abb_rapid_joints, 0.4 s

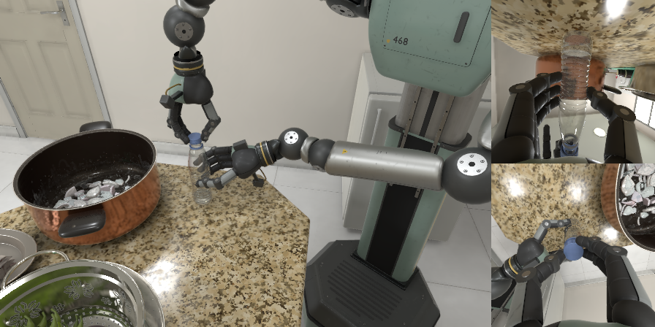R joints 126 36 -134 94 -67 26 -152, 575 -290 204, 1 -1 -100, 42 -91 1, 23, tips 0 -20 144, 23 13 146, 0 21 147, -23 79 145. L joints 54 1 -97 83 17 -42 -29, 573 -284 86, 70 -63 -34, 66 75 0, 37, tips 0 29 145, 23 -24 146, 0 -26 146, -23 -26 146. Torso joints 820. Camera 960 270 610, -56 -58 -59, -71 70 -2
T_ROB_R: MoveAbsJ [126.3,36.1,-134.3,94.3,-66.9,26.1,-152.3], vmax, fine, tool0;
T_ROB_R: g_MoveTo 23.0;
T_ROB_R: Set_thumb [0.0,-20.1,144.4];
T_ROB_R: Set_index [23.0,13.1,146.0];
T_ROB_R: Set_middle [0.0,20.7,146.7];
T_ROB_R: Set_ring [-23.0,78.7,144.7];
T_ROB_L: MoveAbsJ [54.1,1.0,-96.7,82.9,16.9,-42.3,-29.4], vmax, fine, tool0;
T_ROB_L: g_MoveTo 36.6;
T_ROB_L: Set_thumb [0.0,28.6,145.2];
T_ROB_L: Set_index [23.0,-24.1,146.0];
T_ROB_L: Set_middle [0.0,-25.7,146.2];
T_ROB_L: Set_ring [-23.0,-26.0,145.8];
Set_torso [820.5];

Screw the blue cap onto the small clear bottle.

T_ROB_R: MoveAbsJ [124.4,37.3,-131.5,94.1,-68.9,24.4,-153.1], vmax, fine, tool0;
T_ROB_R: g_MoveTo 8.1;
T_ROB_R: Set_thumb [0.0,0.2,135.9];
T_ROB_R: Set_index [23.0,-0.7,140.5];
T_ROB_R: Set_middle [0.0,1.7,139.7];
T_ROB_R: Set_ring [-23.0,78.9,144.7];
T_ROB_L: MoveAbsJ [54.2,1.1,-96.7,83.0,16.8,-42.4,-29.4], vmax, fine, tool0;
T_ROB_L: g_MoveTo 21.7;
T_ROB_L: Set_thumb [0.0,10.7,140.4];
T_ROB_L: Set_index [23.0,-15.2,143.6];
T_ROB_L: Set_middle [0.0,-15.4,143.8];
T_ROB_L: Set_ring [-23.0,-15.3,142.9];
